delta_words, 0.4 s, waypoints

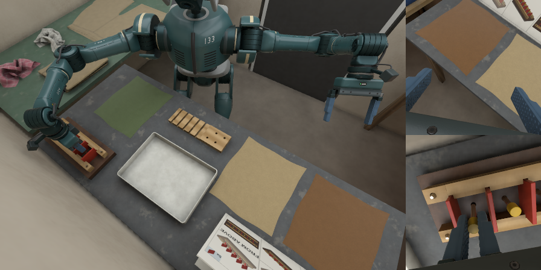R -511 685 340, 0 100 0, -82 0 58, 13. L 427 527 346, -8 74 -67, -99 0 12, 110. Base. Camera 1576, -3 87 49, 100 4 0

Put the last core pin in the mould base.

R left 1 down 5 away 1 close 13
